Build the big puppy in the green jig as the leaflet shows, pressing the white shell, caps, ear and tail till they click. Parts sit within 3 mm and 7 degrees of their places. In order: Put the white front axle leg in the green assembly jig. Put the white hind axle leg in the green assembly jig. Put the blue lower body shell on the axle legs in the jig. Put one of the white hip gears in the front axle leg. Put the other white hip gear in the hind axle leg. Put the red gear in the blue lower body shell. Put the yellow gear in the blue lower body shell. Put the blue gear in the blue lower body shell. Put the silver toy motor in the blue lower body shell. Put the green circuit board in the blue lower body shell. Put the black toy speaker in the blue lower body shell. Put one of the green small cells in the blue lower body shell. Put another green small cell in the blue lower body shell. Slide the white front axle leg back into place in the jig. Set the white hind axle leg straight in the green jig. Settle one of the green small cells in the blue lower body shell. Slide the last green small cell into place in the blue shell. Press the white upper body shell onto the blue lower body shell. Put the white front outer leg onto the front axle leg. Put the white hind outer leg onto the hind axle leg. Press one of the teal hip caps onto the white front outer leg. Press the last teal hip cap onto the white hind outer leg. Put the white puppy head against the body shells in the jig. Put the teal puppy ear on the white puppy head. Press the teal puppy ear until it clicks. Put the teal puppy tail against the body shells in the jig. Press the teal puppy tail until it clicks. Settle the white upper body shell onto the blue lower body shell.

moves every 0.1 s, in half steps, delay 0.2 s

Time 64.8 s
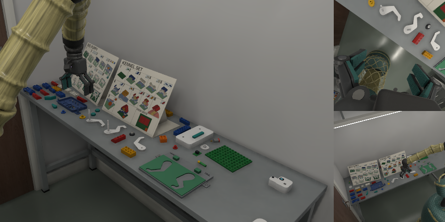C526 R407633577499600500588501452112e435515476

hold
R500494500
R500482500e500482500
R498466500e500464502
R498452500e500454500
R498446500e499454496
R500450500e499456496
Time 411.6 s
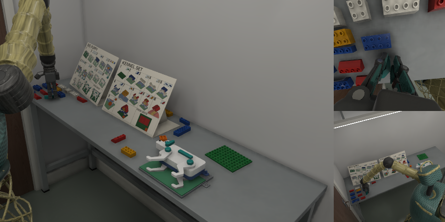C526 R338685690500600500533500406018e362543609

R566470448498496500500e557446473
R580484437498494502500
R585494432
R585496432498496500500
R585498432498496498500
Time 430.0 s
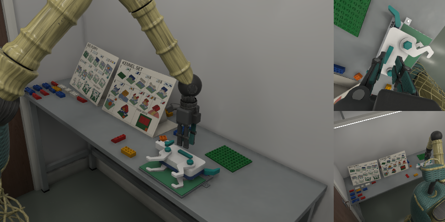C526 R524662523500600500436500423028e453506510

R498516502
hold
hold
hold
hold
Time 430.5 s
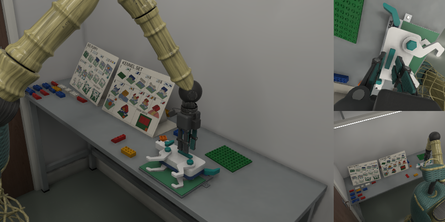C526 R525667524500600500429500430028e455511514

hold
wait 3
R498514500
R496528501
R496532501
R496526501
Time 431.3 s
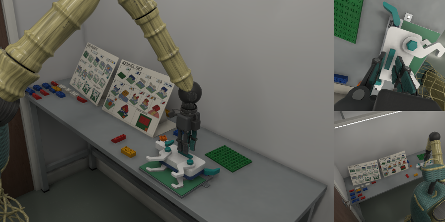C526 R525669524500600500429500429028e456512515

R496512501
hold
hold
R500500500500500500481
R500500500
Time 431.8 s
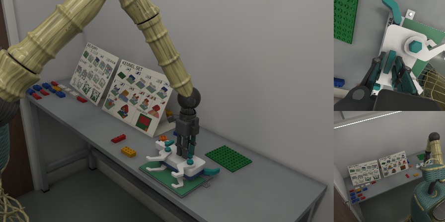C526 R524674524500600500429500429028e459515515

hold
hold
hold
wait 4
R502498500
R502498500500502502500
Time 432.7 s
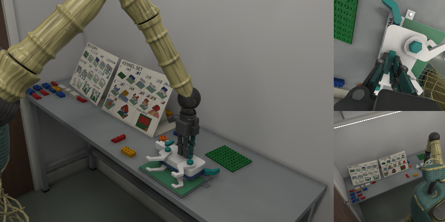C526 R525674524500600500429500429016e459515515

hold
hold
hold
R500498498500500500512
hold
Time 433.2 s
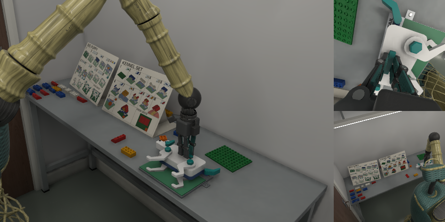C526 R525674524500600500429500430016e459515515

hold
hold
hold
hold
R498470500
R494440501500500500519
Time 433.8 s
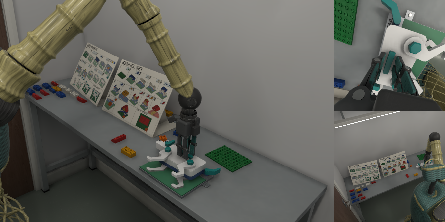C526 R525674524500600500429500430028e459515515

R481424496
R465424491500500500540
R453428490500500500532
R446434486498500502533
R444438486
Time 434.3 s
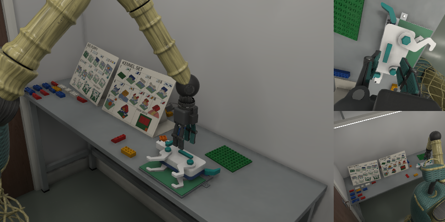C526 R521659523501600500429501430066e449505513

R446442488500500500527
R457454489
R470468492
R485484497498500502500
hold
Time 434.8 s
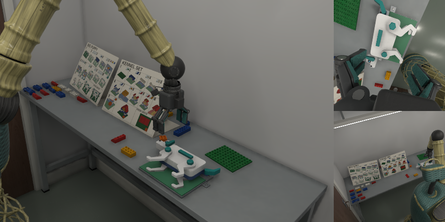C526 R507643520501600501429501430112e432491508

hold
hold
hold
hold
hold
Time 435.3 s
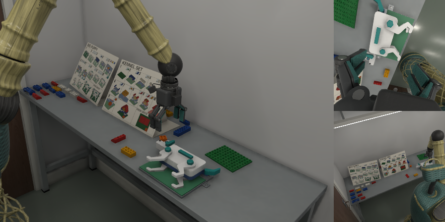C526 R506641519500600500429500430112e429490508

hold
hold
hold
hold
hold
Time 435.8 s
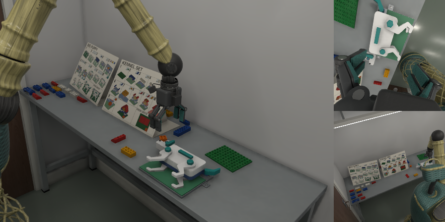C526 R506641519500600500429500430112e429490508

done
